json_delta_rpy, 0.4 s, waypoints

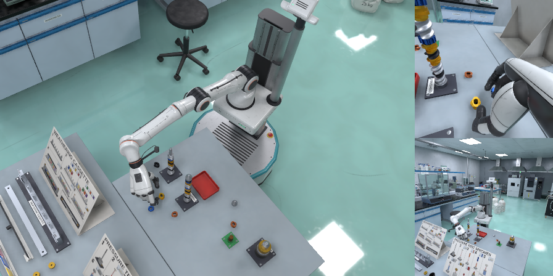R 827 38 43, -27 32 -91, 77 64 0, 26, tips 23 34 154, 24 100 156, 9 62 105, -14 57 94, -30 55 85. Base. Camera 1403 615 1805, -47 -28 -84, -61 79 8

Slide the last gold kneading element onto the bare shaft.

{"arm": {"position": {"x": -2.4, "y": 3.2, "z": -6.0}, "rotation": {"roll": 0.3, "pitch": 0.0, "yaw": -0.1}, "thumb": {"thumb_x": 0.0, "thumb_y": 1.0, "thumb_z": 0.0}, "index": {"index_x": 0.0, "index_y": -0.4, "index_z": 0.1}, "middle": {"middle_x": -0.4, "middle_y": 0.0, "middle_z": -0.6}, "ring": {"ring_x": -0.1, "ring_y": -0.1, "ring_z": -0.7}, "little": {"little_x": 0.4, "little_y": 0.0, "little_z": -0.1}}, "base": {"forward": 0.0, "left": 0.3, "turn_left": 0.0}}
